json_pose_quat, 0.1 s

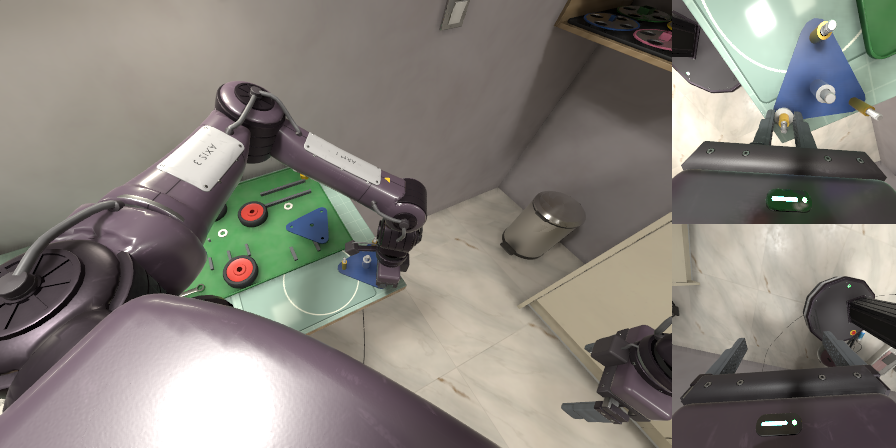R 365 -291 971, 0 1 -100, -97 25 0, 110. L 429 78 832, 0 0 -100, 93 37 0, 26. Base. Head 30 54. Camera 119 35 1472, 51 30 -81, 50 -87 0
{"right": {"position": [0.365, -0.291, 0.971], "rotation": [0.001, -0.613, 0.790, 0.003], "gripper": 0.110}, "left": {"position": [0.429, 0.078, 0.832], "rotation": [0.000, 0.560, 0.829, 0.001], "gripper": 0.026}, "base": [0.000, 0.000, 0.000], "head": [0.525, 0.943]}

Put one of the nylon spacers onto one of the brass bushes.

{"right": {"position": [0.365, -0.292, 0.972], "rotation": [0.000, -0.613, 0.790, 0.003]}, "left": {"position": [0.429, 0.078, 0.823], "rotation": [0.001, 0.559, 0.829, 0.001], "gripper": 0.000}, "head": [0.523, 0.942]}
